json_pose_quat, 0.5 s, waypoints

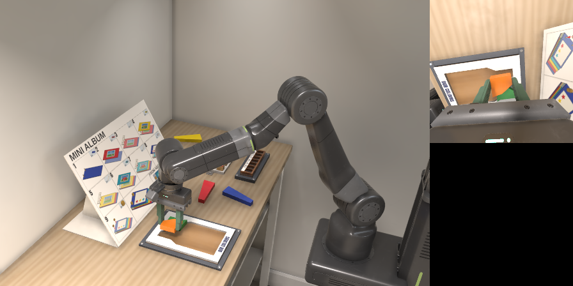R 559 294 59, 1 1 -100, 100 -7 1, 45. Base. Camera 111 1247 906, 28 -83 -48, -94 -35 5
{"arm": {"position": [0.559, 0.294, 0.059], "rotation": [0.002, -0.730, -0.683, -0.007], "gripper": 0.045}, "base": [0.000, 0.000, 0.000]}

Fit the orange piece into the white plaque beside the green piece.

{"arm": {"position": [0.559, 0.296, 0.049], "rotation": [0.003, -0.740, -0.673, -0.010], "gripper": 0.036}, "base": [0.000, 0.000, 0.001]}
